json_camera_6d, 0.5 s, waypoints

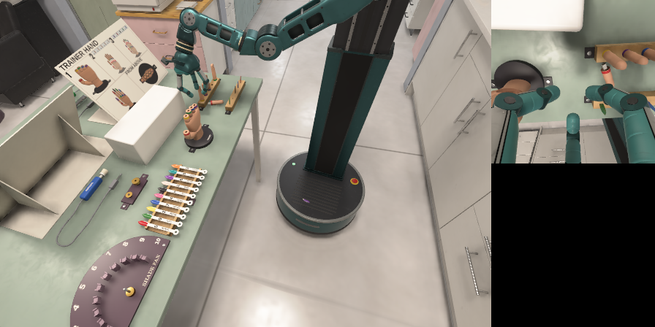R -191 -287 956, 17 60 78, 75 -59 30, 39, tips 0 -28 153, 23 14 153, -24 14 153. Base. Camera 1556, -7 -61 -79
{"arm": {"position": [-0.191, -0.287, 0.956], "rotation": [-0.645, -0.531, 0.550, 0.746, -0.595, 0.300], "gripper": 0.039, "thumb": [0.000, -0.028, 0.153], "index": [0.023, 0.014, 0.153], "middle": [-0.024, 0.014, 0.153]}, "base": [0.000, 0.000, 0.000]}

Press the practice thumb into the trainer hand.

{"arm": {"position": [-0.143, -0.303, 1.036], "rotation": [-0.591, -0.559, 0.582, 0.779, -0.583, 0.232], "gripper": 0.041, "thumb": [0.000, -0.029, 0.153], "index": [0.024, 0.014, 0.153], "middle": [-0.025, 0.014, 0.153]}, "base": [0.000, 0.000, 0.000]}
